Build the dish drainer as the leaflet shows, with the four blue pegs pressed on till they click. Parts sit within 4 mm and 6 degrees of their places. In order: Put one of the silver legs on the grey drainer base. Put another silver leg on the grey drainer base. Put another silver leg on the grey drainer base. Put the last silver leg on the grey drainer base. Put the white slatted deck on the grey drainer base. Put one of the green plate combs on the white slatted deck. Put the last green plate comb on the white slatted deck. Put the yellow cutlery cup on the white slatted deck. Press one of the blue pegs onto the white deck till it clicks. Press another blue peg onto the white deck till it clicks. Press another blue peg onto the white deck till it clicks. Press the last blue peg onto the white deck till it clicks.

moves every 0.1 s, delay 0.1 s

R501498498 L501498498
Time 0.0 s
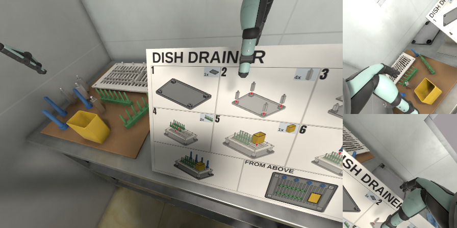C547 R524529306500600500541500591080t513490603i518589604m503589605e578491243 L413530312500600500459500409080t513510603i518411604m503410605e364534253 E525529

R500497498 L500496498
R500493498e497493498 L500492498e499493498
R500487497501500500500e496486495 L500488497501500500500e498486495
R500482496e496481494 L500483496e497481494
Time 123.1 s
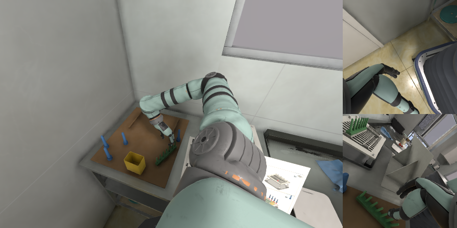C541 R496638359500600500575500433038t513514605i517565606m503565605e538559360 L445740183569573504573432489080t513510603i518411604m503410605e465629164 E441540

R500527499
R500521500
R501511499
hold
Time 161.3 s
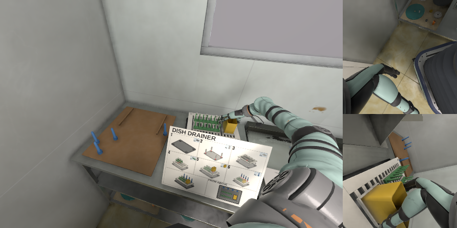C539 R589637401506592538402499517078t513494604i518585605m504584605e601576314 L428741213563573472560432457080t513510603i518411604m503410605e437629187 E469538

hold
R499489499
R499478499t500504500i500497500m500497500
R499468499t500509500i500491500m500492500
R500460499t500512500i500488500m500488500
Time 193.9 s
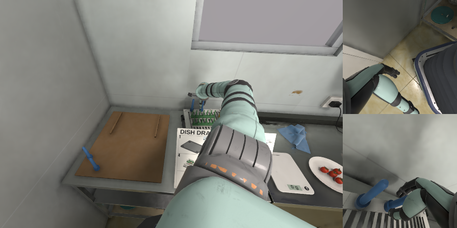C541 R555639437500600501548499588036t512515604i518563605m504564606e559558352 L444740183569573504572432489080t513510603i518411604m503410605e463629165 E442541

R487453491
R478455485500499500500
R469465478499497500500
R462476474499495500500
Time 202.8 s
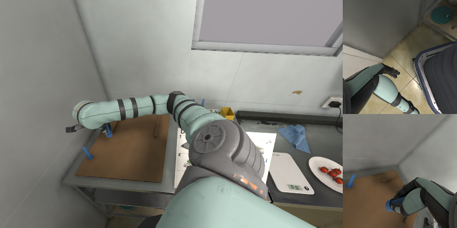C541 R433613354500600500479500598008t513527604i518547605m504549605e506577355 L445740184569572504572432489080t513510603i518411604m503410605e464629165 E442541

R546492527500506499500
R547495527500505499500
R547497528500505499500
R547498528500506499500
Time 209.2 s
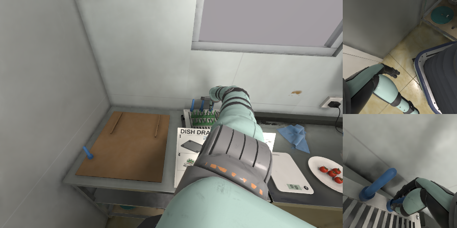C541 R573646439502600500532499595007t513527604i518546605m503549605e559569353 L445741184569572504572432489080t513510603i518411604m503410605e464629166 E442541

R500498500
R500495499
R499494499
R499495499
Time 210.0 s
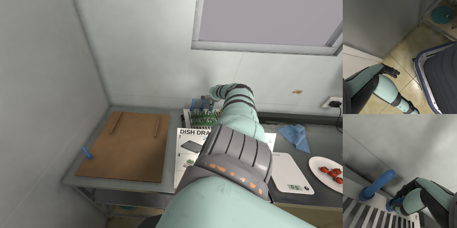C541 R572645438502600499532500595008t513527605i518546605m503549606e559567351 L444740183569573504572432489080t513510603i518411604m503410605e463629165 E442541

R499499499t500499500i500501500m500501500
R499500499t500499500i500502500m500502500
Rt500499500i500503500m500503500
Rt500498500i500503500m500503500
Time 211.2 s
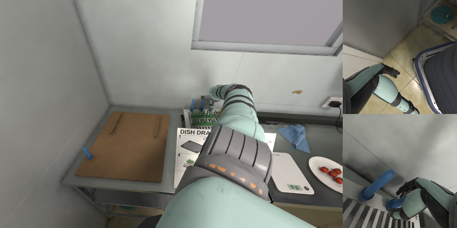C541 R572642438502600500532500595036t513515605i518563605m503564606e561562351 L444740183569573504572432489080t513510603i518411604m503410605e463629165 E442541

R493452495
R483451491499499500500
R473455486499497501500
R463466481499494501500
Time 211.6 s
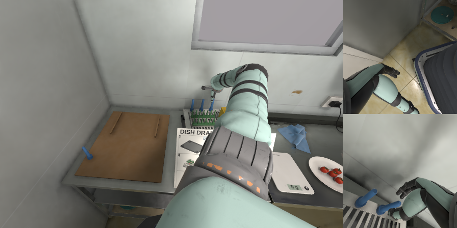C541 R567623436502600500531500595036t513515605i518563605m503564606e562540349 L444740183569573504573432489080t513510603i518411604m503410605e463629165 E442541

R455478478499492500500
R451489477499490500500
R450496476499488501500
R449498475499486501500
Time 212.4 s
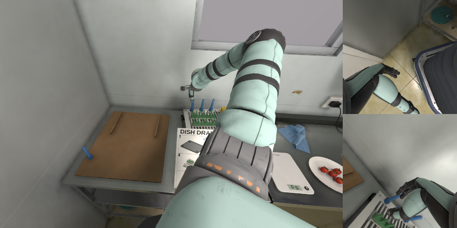C541 R529616418502600500499500600036t513515605i518563605m503564606e559525346 L444740184569573504572432489080t513510603i518411604m503410605e463629165 E442541

R450499476499485501500
R450499476499485501500
R450498476500486500500
R450498476500486500500
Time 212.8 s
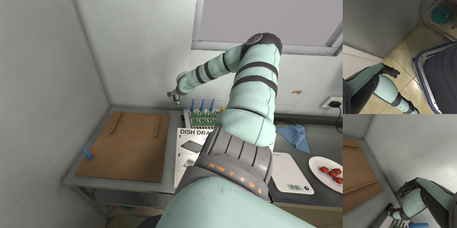C541 R507616408502600500476501597036t513515605i518563605m503564606e559529347 L444740184569573504572432489080t513510603i518411604m503410605e463629165 E442541

R450498476499485501500
R450498475499485501500e493528511
R450498476500486501500e488530512
R450499476500486501500
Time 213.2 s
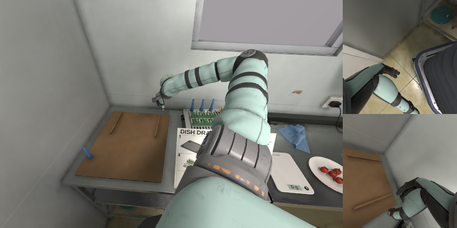C541 R482615396502600500453501588036t513515605i518563605m503564606e556544353 L444740184569573504572432489080t513510603i518411604m503410605e463629165 E442541

R450499476500485501500
R451498476500485501500
R451498475500486501500
R451498475500486501500
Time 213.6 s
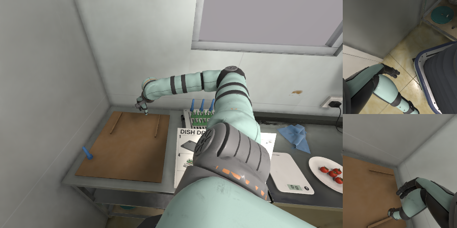C541 R460616386501600500435501576036t513515605i518563605m503564606e545559358 L444740184569573504572432489080t513510603i518411604m503410605e463629165 E442541

R451498476500486501500
R451498476500486501500
R451499476500485500500
R451499476500485500500
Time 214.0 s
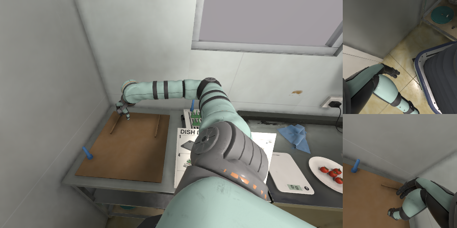C541 R438616376501600500420501560036t513515605i518563605m503564606e528569360 L444740184569573504572432489080t513510603i518411604m503410605e464629165 E442541

R452498475500486501500
R452498475500486501500
R452500476500486501500
R453504477500487502500
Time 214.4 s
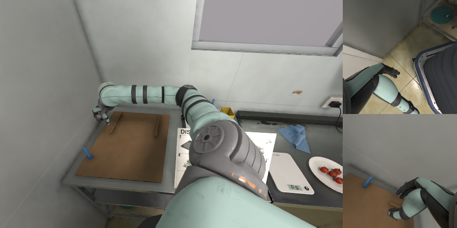C541 R416616365502600500408502540036t513515605i518563605m503564606e508574357 L445740184569572504572432489080t513510603i518411604m503410605e464629165 E442541

R455511477500488501500
R460522480500490501500
R466533483501492501500
R477540488501495501500
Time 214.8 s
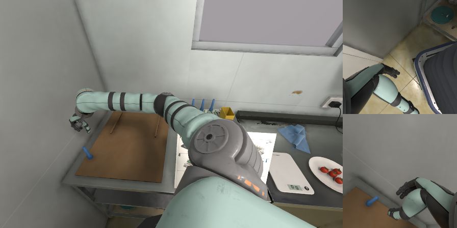C541 R397624356502600499403502524036t513515605i518563605m503564606e491580348 L445740184569572504572432489080t513510603i518411604m503410605e464629165 E442541

R487541493500497502500
R495535497
R500526500501500501500
R502514501
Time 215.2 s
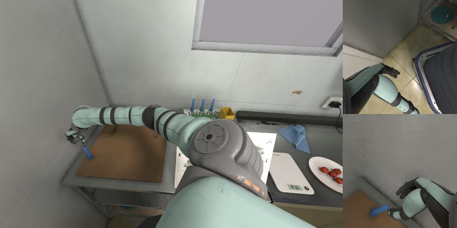C541 R391640353501600499402501519036t513515605i518563605m503564606e486586342 L445740184569572504572432489080t513510603i518411604m503410605e464629165 E442541

hold
R501499500
hold
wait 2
R502499500
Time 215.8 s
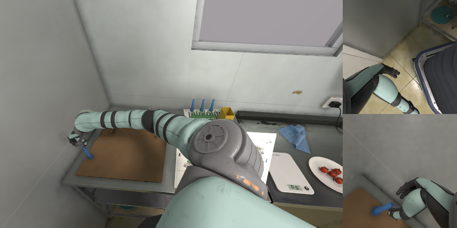C541 R391643354500600500402500519036t513515605i518563605m503564606e486587342 L445740184569572504572432489080t513510603i518411604m503410605e464629165 E442541

R503498500
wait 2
R501499500
hold
R501504499
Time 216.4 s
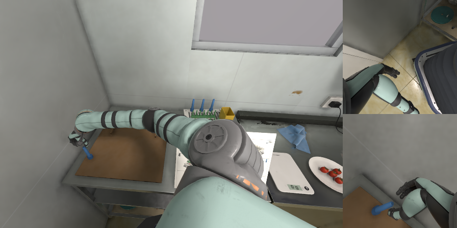C541 R391643354500600500402500519036t513515605i518563605m503564606e486587342 L445740184569572504572432489080t513510603i518411604m503410605e464629165 E442541

R501513499
R501521499
R501526500
R501527499t500502500i499499500m501498500
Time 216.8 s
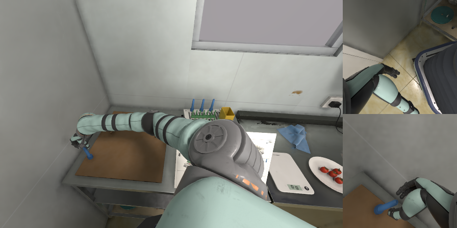C541 R391650354500600500402500519036t513515605i518563605m503564606e484590339 L445740184569572504572432489080t513510603i518411604m503410605e464629165 E442541

R501527499500500500500t500507499i499496500m501497499
R501524500t500503500i500498500
R501519500t500504499i500498499m500498499
R501512499t500507499i500495499m500496500
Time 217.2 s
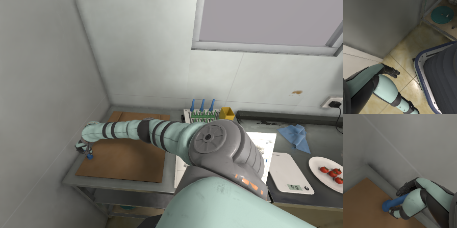C541 R391662354501600499402501519029t513519604i518561605m504561605e480594333 L445740184569572504572432489080t513510603i518411604m503410605e464629165 E442541

Rt500501500i500499500m499500500
Rt500504499i500497500m500499500
Rt500496501i500502501
Rt500502500i500497500m500496500
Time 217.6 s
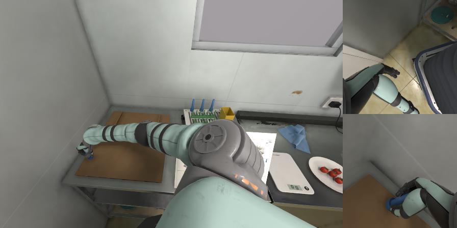C541 R391664354500600500402501519023t513523604i518558605m503560605e480594332 L445740184569572504572432489080t513510603i518411604m503410605e464629165 E442541

Ri500496500m500496500
Rt500504500i500495500m500496500
Ri500496500m500496500
Rt500503500i500496500m500496500
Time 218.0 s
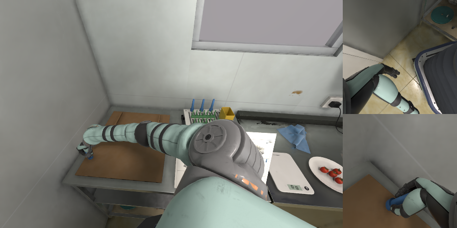C541 R391664354501600500402501519016t513525604i518553605m504555605e480594332 L445740184569572504572432489080t513510603i518411604m503410605e464629165 E442541

Rt500503500i500495500m500496500
Rt500503500i500496500m500496500
Rt500498500i501500500m500496500
Ri500501500m500496500
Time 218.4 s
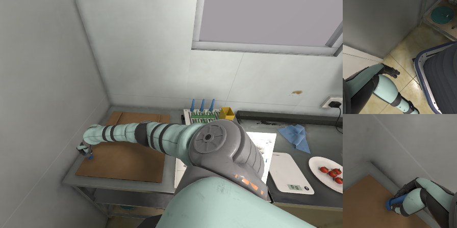C541 R391664354500600500402500519012t513526604i518551606m503550605e480594332 L445740184569572504572432489080t513510603i518411604m503410605e464629165 E442541

R501499500
Rt500506499i499496499m500500499
Rt500510498i500493498m500499499
Rt500507499i500495499
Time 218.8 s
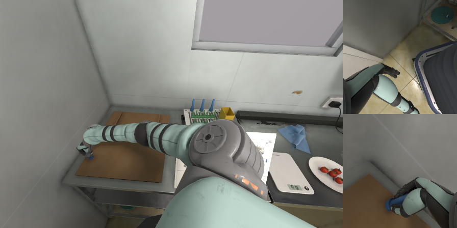C541 R391664354501600500402501519010t513526604i518550605m503549605e480594332 L445740184569572504572432489080t513510603i518411604m503410605e464629165 E442541

Rt500507498i500495498m500498499
Rt501508498i499494498m500497499
hold
hold
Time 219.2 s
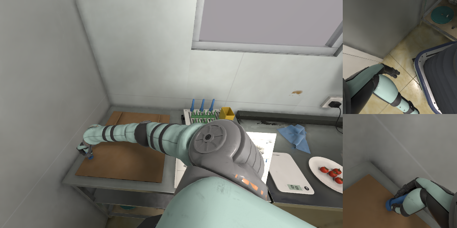C541 R391664354500600500402501519010t513527604i518549605m503549605e480594332 L445740184569572504572432489080t513510603i518411604m503410605e464629165 E442541

R501486499
R502473500t501509498
R504461501
R507453503t502511497i500493498e517483525
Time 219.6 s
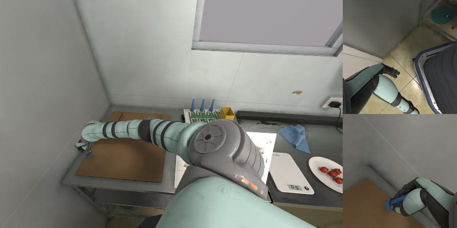C541 R392657354500600500402500519009t513527604i517549605m503549605e483593335 L445740184569572504572432489080t513510603i518411604m503410605e464629165 E442541

R513450507t502512496i500492497m500496498
R520451512i500491497
R529457517t501513496i499490497m501495498
R536465521
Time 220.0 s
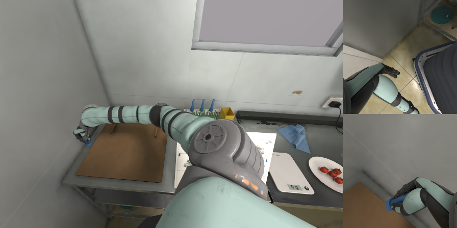C541 R400634359500600501402500519009t513528604i518549605m503549605e496584349 L445740184569572504572432489080t513510603i518411604m503410605e464629165 E442541

R542475525
R545484528
R546491529
R547495528
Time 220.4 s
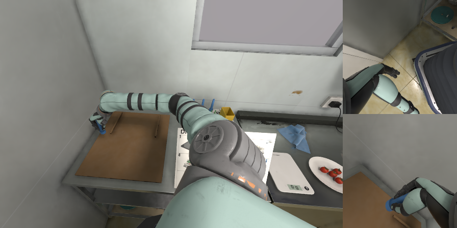C541 R417627369500600501402500519009t513527604i517549606m504548605e510579355 L445740184569572504572432489080t513510603i518411604m503410605e464629165 E442541

R547497528
R547498529
R547499529
R547499528
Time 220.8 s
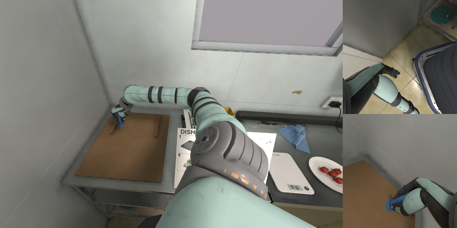C541 R440627384500600500402500519009t513527604i517549606m504548605e532573358 L444740184569572504572432489080t513510603i518411604m503410605e464629165 E442541

R547498528
R545498527
R541498524
R533498520
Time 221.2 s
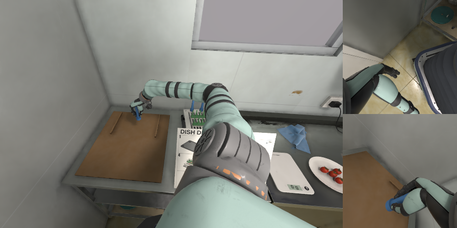C541 R457627394500600500402500519009t513527604i517549606m504548605e542570357 L444740184569573504572432489080t513510603i518411604m503410605e463629165 E442541

R518498511
R506498503
hold
hold
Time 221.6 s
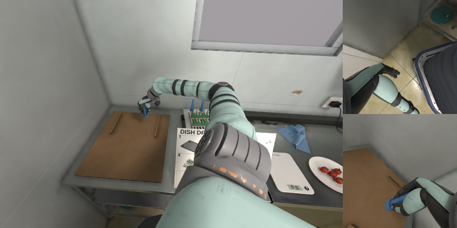C541 R464626399500600500402500519009t513527604i517549606m504548605e546568356 L444740184569573504572432489080t513510603i518411604m503410605e463629165 E442541

hold
hold
R499498498
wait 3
B497499500
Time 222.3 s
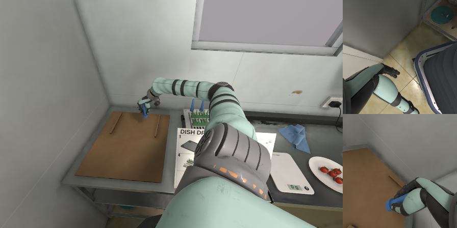C541 R464627399500600500402500519009t513527604i517549606m504548605e546568356 L444740184569573504572432489080t513510603i518411604m503410605e464629165 E442541

B488494500
R502498498t502514496i500490496m500496499 B476488500
B465483500
B456479500
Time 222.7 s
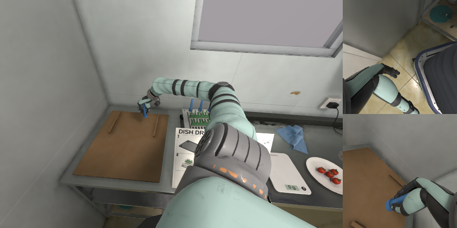C541 R466627398501600500402501519009t513527604i518548606m504549605e553567355 L447741183569572504572431489080t513510603i518411604m503410605e470629164 E442541

Rt502512496i499492497m500497498 B449475500
Rt502510497i499493498m500497499 B447474500
B448475499
Ri499493497 B452477499
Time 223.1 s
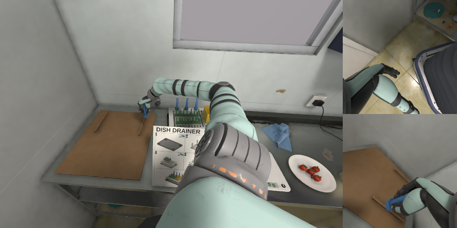C541 R464626399500600500402500519009t513527605i518549606m504549605e548568356 L444740184568573504573432489080t513510603i518411604m503410605e465629165 E442541

B459480500
B468484500
B480490500
B492496500
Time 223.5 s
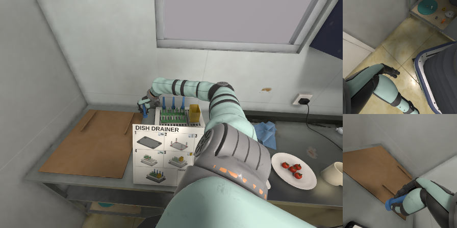C541 R463626399500600500402500519009t513527605i518549605m504549606e544568357 L443740184568573504573432489080t513510603i518411604m503410605e462629165 E442541

hold
hold
hold
hold
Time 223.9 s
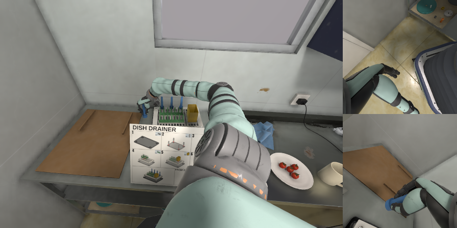C541 R464627398501600500402501519009t513527605i518549605m504549606e546568356 L444740183569572504572432489080t513510603i518411604m503410605e464629165 E442541

hold
hold
hold
hold
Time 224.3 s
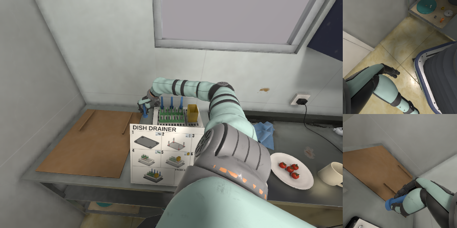C541 R464627399500600500402500519009t513527605i518549605m504549606e546568356 L444740184569573504573432489080t513510603i518411604m503410605e463629165 E442541

R499487500500501500500
R502475503500503500500
R507468511500507500500
R512467520500511500500
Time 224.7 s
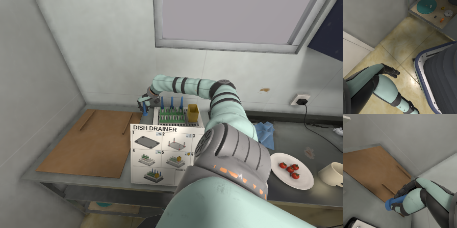C541 R465620400500600500403500523009t514527605i518549605m504549606e548563357 L445740184569572504572432489080t513510603i518411604m503410605e464629165 E442541

R515475528500514500500
R516486531500516499500
R516494532501518499500
R516498532501518500500t501512496i499491497m500497498
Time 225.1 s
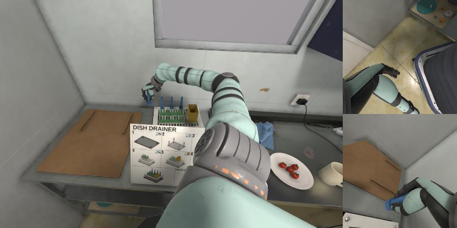C541 R471612411501600499409501541009t514527605i518549605m504549606e547559357 L444740184569573504572432489080t513510603i518411604m503410605e463629165 E442541

R517498531501518500500t501513496i499490497m500496498
R519498530501518499500t501514495
R520498529501518499500i500490496
R522499528501519500500
